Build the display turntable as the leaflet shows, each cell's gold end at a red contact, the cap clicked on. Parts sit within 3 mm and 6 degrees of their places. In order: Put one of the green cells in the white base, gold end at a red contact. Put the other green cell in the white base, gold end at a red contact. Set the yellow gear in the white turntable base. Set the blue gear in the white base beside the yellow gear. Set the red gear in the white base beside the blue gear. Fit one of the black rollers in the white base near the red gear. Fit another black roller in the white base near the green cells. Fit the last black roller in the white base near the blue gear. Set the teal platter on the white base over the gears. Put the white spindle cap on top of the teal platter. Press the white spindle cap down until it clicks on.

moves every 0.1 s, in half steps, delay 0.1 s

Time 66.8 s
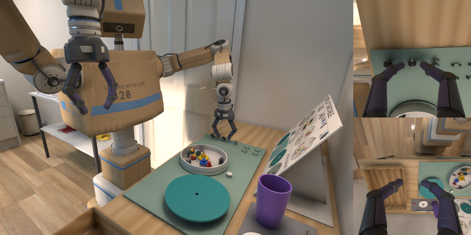C518 R452525354500600500561500579040t500471646i500528646e395453352 L556591454510598515582500443030t500524646i500478647e553493489

L498510501t500496500i500505500
Lt500496500i500505500
Lt500496500i500505500
Lt500496500i500505500
Lt500496500i500505500
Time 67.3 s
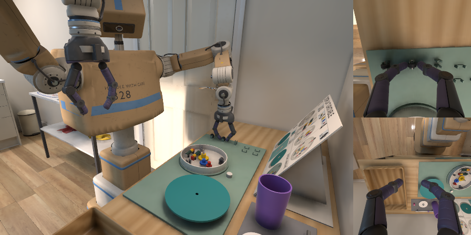C518 R452525354500600500561500579040t500471646i500528646e395453352 L556592454510598514582500443018t500518646i500483647e553494489

Lt500496501i500500499
Lt500498499i500505498
Lt500493497i500513495
Lt500488494i500521491
Li500522491
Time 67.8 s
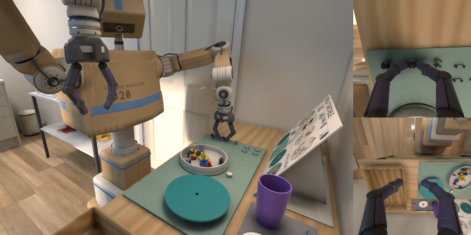C518 R452525354500600500561500579040t500471646i500528646e395453352 L556592454510598514582500443015t500516645i500485646e553494489

L499490503t500487495
L498478501
L493462495500494500500
L483452487500488500500
L459454464500474500500e476464458
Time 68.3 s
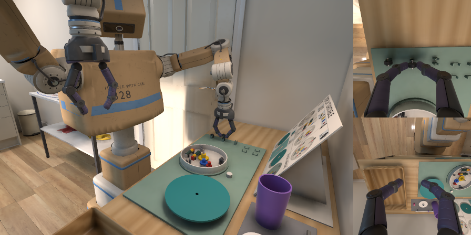C518 R452525354500600500561500579040t500471646i500528646e395453352 L554584452509598515586500448014t500516646i500486646e552490489

L431468440500460500500e467470431
L419482427500450500500e464488417
L415492424500446500500e458496415
L423500429498452501500e458502423
L430502439498462501500e466514437
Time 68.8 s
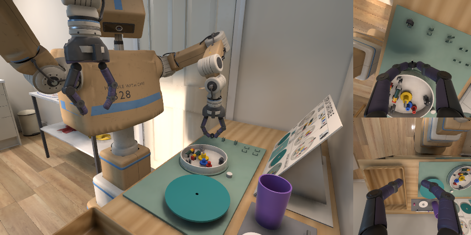C518 R452525353500600500561500579040t500471646i500528646e395453352 L535581435503598517599499486014t500516646i500486646e542486469

L442504450498472501500e473518449
L457508465498484501500
L477512481498492501500
L493514495
L499508503
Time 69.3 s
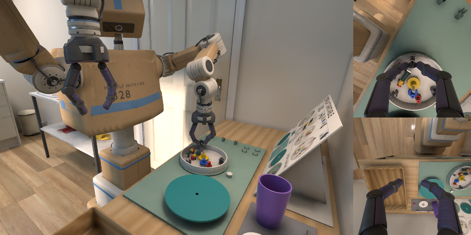C518 R452525353500600500561500579040t500471646i500528646e395453352 L526584426500599517600500500014t500516646i500486646e537490461

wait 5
L500498504
hold
L500498504
hold
hold
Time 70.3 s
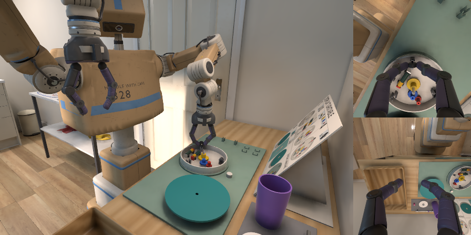C518 R452525354500600500561500579040t500471646i500528646e395453352 L526584426500599517600500500014t500516646i500486646e538490461

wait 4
L499500503500498500500
L499502503
L499504503
L499504503t500486494i500519492
L499504503
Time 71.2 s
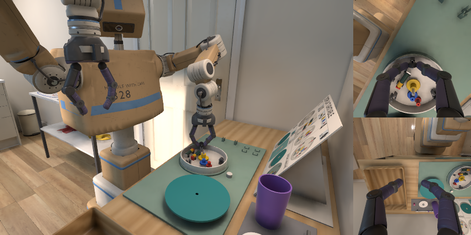C518 R452525353500600500561500579040t500471646i500528646e395453352 L526586426500599517600500501014t500516646i500486646e538491461

L501504502500500500500
L501506502
L499506503
L499508503
L499508503
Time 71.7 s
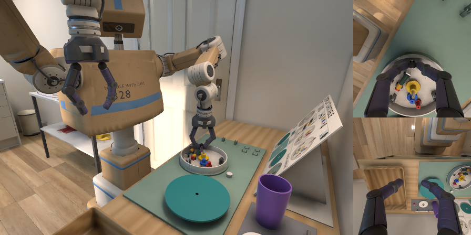C518 R452525354500600500561500579040t500471646i500528646e395453352 L526588426500598517600500501014t500516645i500485646e538492460

L499508503
hold
L499500503
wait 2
Lt500493497i500510496
L499496503t500501500i500501500
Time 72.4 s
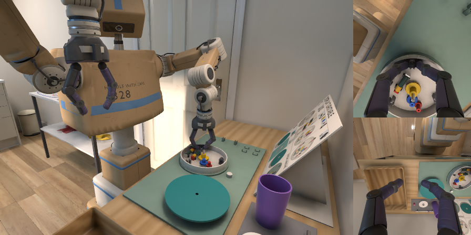C518 R452525354500600500561500579040t500471646i500528646e395453352 L526589426500598517600500501014t500516645i500485646e538493460

Lt500502500i500498500
L498494504t500504500i500496500
L499490503t500510500i500488500
L500486504t500512500i500487500
L503476510500502500500t500508500i500490500
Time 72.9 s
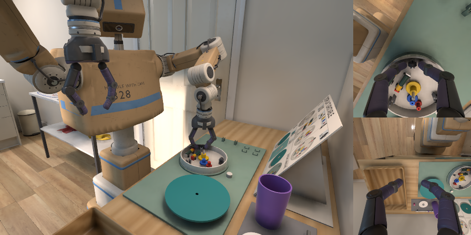C518 R452525353500600500561500579040t500471646i500528646e395453352 L526588426500599517600500501034t500526646i500476647e538492460

L507470521498508501500
L522472550494522501500i500499500
L536480579491536501500
L548488599488548502500
L550494607484556504500e547484634
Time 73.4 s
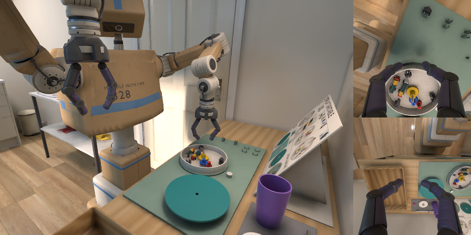C518 R452525354500600500561500579040t500471646i500528646e395453352 L533582441502599510597500476041t500529646i500471647e547486478

L547498602487554505500
L541500592490546506500
L536504574493534504500
L526508557497520502500
L513512531
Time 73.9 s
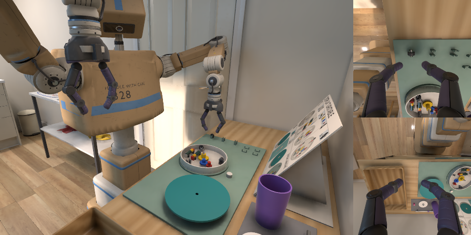C518 R452525354500600500561500579040t500471646i500528646e395453352 L544584463500600500582500442041t500529646i500471647e553488509

L504512511500502500500
L499508503
hold
hold
hold
hold
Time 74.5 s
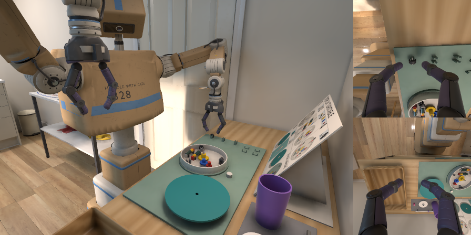C518 R452525354500600500561500579040t500471646i500528646e395453352 L545585464500600500582500442041t500529646i500471647e554489510

L497498499
L496498498
hold
L497496499
hold
hold
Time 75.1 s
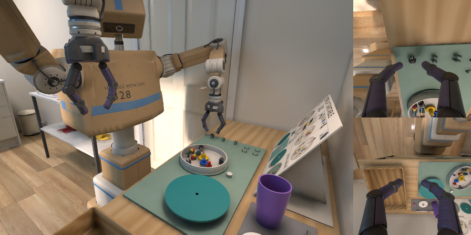C518 R452525354500600500561500579040t500471646i500528646e395453352 L544585463500600500582500442041t500529646i500471647e554489509

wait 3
L498506501t500496500i500505500
L498516501
L500524500t500496500i500505500
L500524500t500496500i500505500
L498518501t500496500i500505500
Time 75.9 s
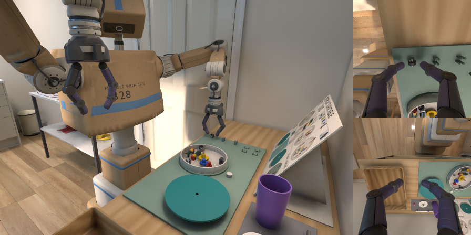C518 R452525354500600500561500579040t500471646i500528646e395453352 L545590463500600500582500442031t500525646i500477647e555492508

L498508501t500496500i500505500e505518501
Lt500496500i500505500e504516502
Lt500496500i500505500
Lt500496500i500505500
L498498501t500496501i500505500
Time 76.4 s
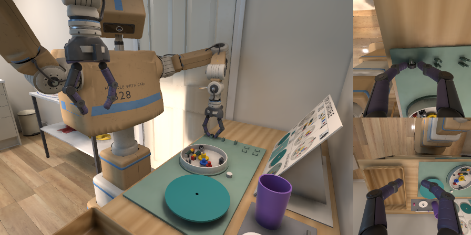C518 R452525354500600500561500579040t500471646i500528646e395453352 L545592463500600500582500442019t500518646i500483647e555495508

Lt500496501i500500499
Lt500500499i500503499
Lt500495497i500511496
Lt500490495i500519493
L498496501t500487495i500522491
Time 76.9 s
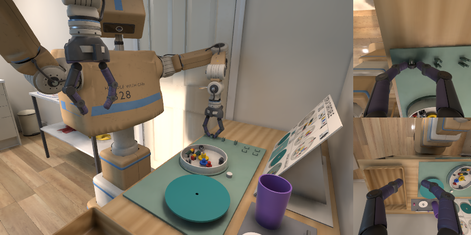C518 R452525354500600500561500579040t500471646i500528646e395453352 L544592463500600500582500442015t500516645i500484646e555495508

L498488501
L497476499
L493460492500502500500
L487448477500506500500t500487495
L469456446502512499500
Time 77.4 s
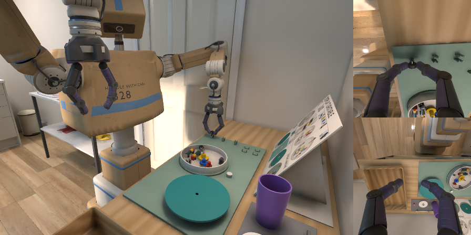C518 R452525354500600500561500579040t500471646i500528646e395453352 L544584461500600500581500441014t500516645i500485646e554490508

L451472415502516499500
L443486397500520500500e480484385
L440492391498522501500e469490382
L438496392498524501500e462498386
L439498394498526501500e454504391
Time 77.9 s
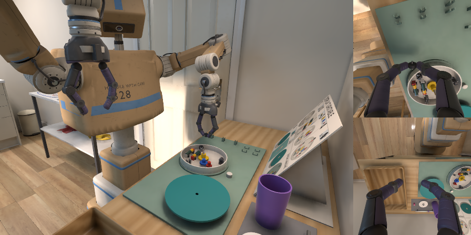C518 R452525354500600500561500579040t500471646i500528646e395453352 L529581435500600501568500427014t500516645i500485646e547486479

L442498395498526501500e447506399
L444498398500522500500e438508404
L444498403499520498500e433510412
L451500415497516499500e436510428
L461504432497510499500
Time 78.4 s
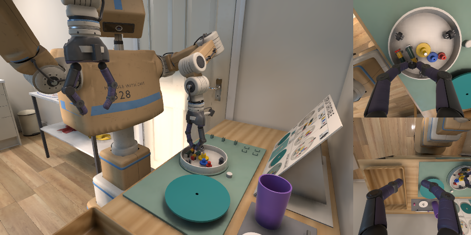C518 R452525353500600500561500579040t500471646i500528646e395453352 L514581408500600501552501415014t500516645i500485646e530488454

L473506449497506499500
L484510472
L495514491498502501500
hold
L500502504
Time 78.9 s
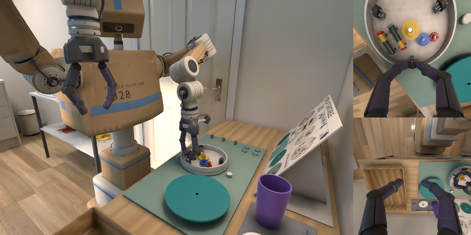C518 R452525354500600500561500579040t500471646i500528646e395453352 L511584400500600501549501413014t500516645i500485646e524491448

hold
L499498503
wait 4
L500496504
L501496506
hold
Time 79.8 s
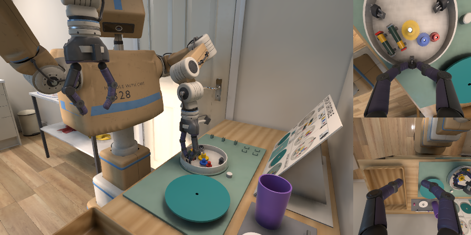C518 R452525353500600500561500579040t500471646i500528646e395453352 L511584400500600500549500413014t500516645i500485646e525491448

hold
L499498503
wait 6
L499500503500498500500
L499502503
L499504503
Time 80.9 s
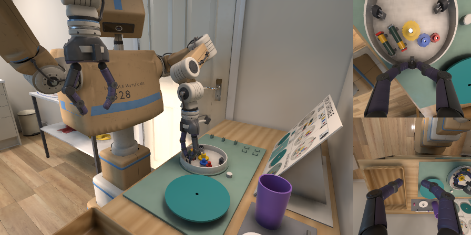C518 R452525354500600500561500579040t500471646i500528646e395453352 L511585400500600501550501413014t500516645i500485646e525492448

L499504503
L500504504
L500504504
L499506503
L499506503
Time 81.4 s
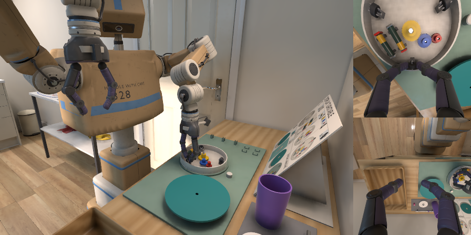C518 R452525354500600500561500579040t500471646i500528646e395453352 L511587400500600501550500413014t500516645i500485646e525493448

L499508503
L499508503
L498506504
L498504504497500499500
hold
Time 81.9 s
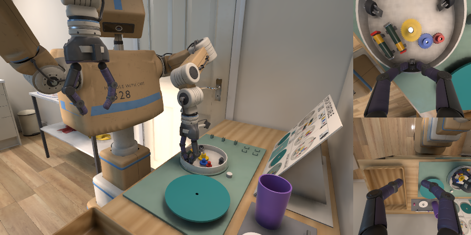C518 R452525353500600500561500579040t500471646i500528646e395453352 L511589400500600500550500413014t500516645i500486646e525494448

hold
Lt500487494i500519492
hold
hold
R498494501499502498500
R495490496500508496500
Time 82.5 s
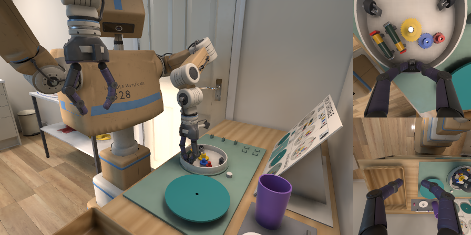C518 R452525353500600500561500579040t500471646i500528646e395453352 L511589400500600500550500413014t500516645i500485646e525494448

R491484489502514492500
R490478483503518489500e468504500
R488474479504522486500e460504502
R483470475504528484500e450508501
R477468472507532480500e442516499
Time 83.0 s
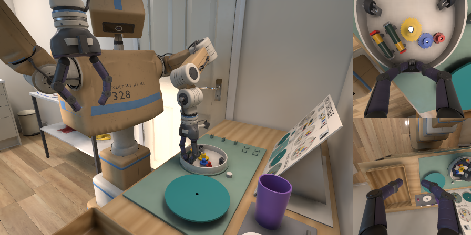C518 R450520349510599502573491568040t500471646i500528646e385454352 L511589400500600500550500413014t500516645i500485646e525494448

R476466470509534476500e435524498
R473466469515538473500e429532497
R470468469518538471500e428540495
R470468469523538468500e426550492
R472472472528536468500e431560489
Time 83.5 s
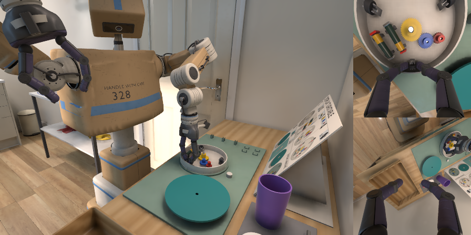C518 R443512340536593508585464538040t500471646i500528646e364464351 L511589400500600500550499413014t500516645i500485646e525494448

R475478477531534466500e438570485
R482482480536530466500e445580481
R489484485538526466500e458588475
R500488493541520467500e474590471
R513490499545512470500e489592465
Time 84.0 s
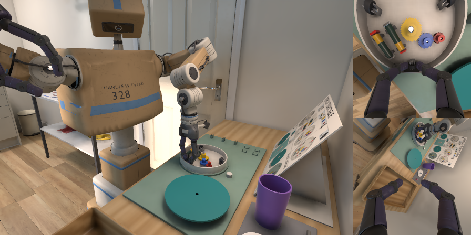C518 R440507333569568523571430493040t500471646i500528646e351487345 L511589400500600500550499414014t500516645i500485646e525494448

R526488506548504470500e510592457
R537484516546496476500e527582455
R551478528545490479500e549574449
R558474541540484486500e563562450
R567476552538478494500e580546450
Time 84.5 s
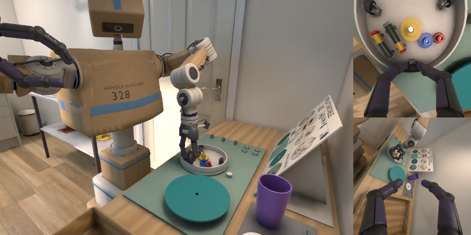C518 R450502337579540547558426466040t500471646i500528646e360509333 L511589400500600500550499414014t500516645i500485646e526494448

R576498549536474507500e594524451
R586526541530476520500e602508457
R590546541525480527500e600498466
R587556547516482532500e599486476
R577560550508484534500e596476487
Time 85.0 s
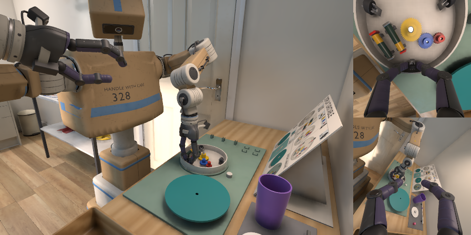C518 R473509351559533574577449462040t500471646i500528646e386510323 L511589400500600500550499414014t500516645i500485646e525494448

R568562551499486538500e595464492
R560562549492488539500e595458501
R550560538485494538500e585450511 L500498504
R539560528479498540500e580442519
R530558515473500538500e574438524
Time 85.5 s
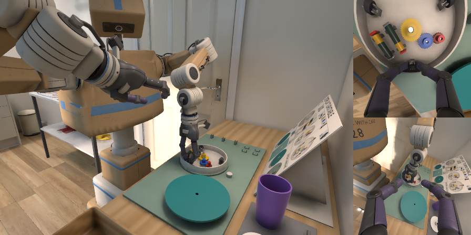C518 R487525360538553576592474472040t500471646i500528646e410499324 L511589400500600500550500414014t500516645i500485646e525494448

R523552503472504535500e565440529
R515542489470506531500e556442533
R509536479466508529500e551440537
R504526470466510524500e544446537
R501516465466512522500e537452536
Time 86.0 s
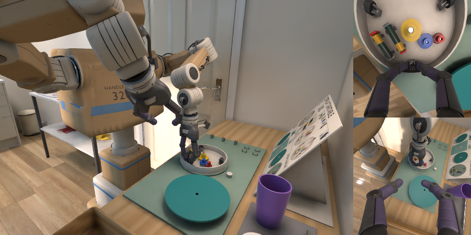C518 R492538357521580557596496472040t500471646i500528646e423484332 L511589400500600500550500413014t500516645i500485646e525494448

R499508462469512518500e533456537
R496502461470512515500e528460537
R494496462473512513500e524466534
R493494467475510509500e519472529
R494492473481508506500e516478523
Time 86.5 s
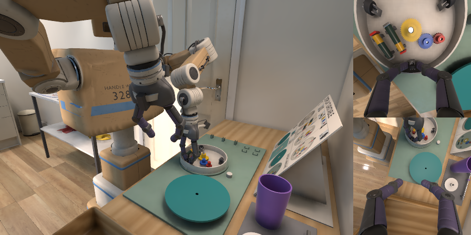C518 R491540345513594532592501461040t500471646i500528646e428474340 L511589400500600500550500413014t500516645i500485646e525494448

R495492480485506506500
R498492488490504503500
R498494497494502501500
hold
hold
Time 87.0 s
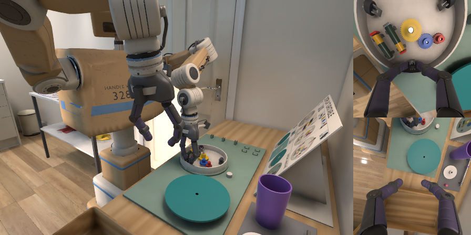C518 R490539340510597522591500458040t500471646i500528646e430471343 L511589400500600500550500413014t500516645i500485646e525494448

hold
hold
hold
R500498507
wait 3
R503508501e509502504 L499496503t500492497i500512496
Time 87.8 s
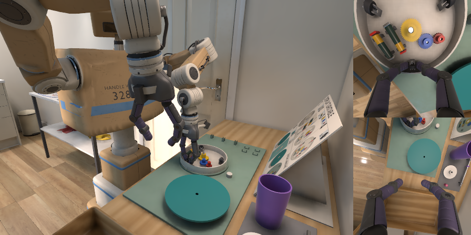C518 R490539341510597522591500458040t500471646i500528646e430471343 L511589400500600500550500413014t500516645i500485646e525494448

R511524496498500501500e517506506 Lt500499500i500502500
R523546487495500503500 L499494503t500502500i500498500
R533566481492500502500 Lt500504500i500496500
R541590474489500504500 L499492503t500508500i500491499
R542602473487500505500 L499486503t500512500i500488499
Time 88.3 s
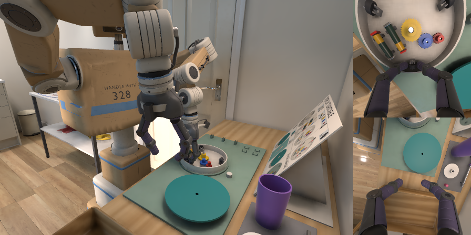C518 R496551337508598519591501458040t500471646i500528646e439478344 L511589400500600500550500414020t500519645i500482647e525494448

R536606479487500505500 L500474504499496503500t500508501i500490500
R525602488486500503500 L504464500499490505500i500494500
R511584496489500501500 L515462482493476511500
R501568502493500500500 L527464464487464517500
R499546503 L535476452483456519500
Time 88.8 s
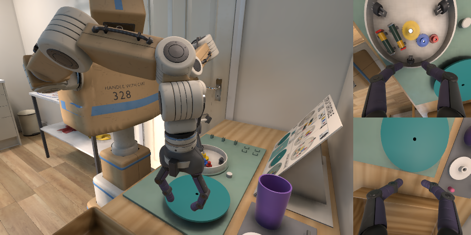C518 R503577332504599509591501458040t500471646i500528646e449494345 L513581397495600496561500420040t500529646i500472646e529492451

R498526504 L537490451480452518500
R498510504 L536498450478452517500
L536500450477454516500
L531504454481466511500
L526508465487478505500
